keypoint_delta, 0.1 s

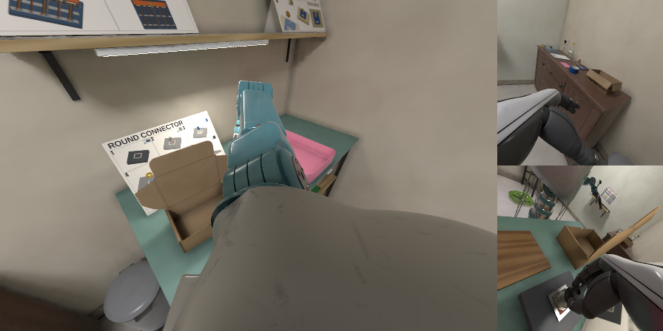R -51 482 600, 0 100 0, -51 0 -86, 18, tips 16 30 124, 24 63 125, 6 63 125. L -350 418 -252, -31 52 79, 90 -11 43, 96, tips 15 12 123, 21 -106 124, 4 -106 125. Base. Head -86 39. Camera 563, 0 63 77, 100 0 0

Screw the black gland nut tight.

R499502499498500482502500518t501517495i498491497m500491496 L500500500 B500500500
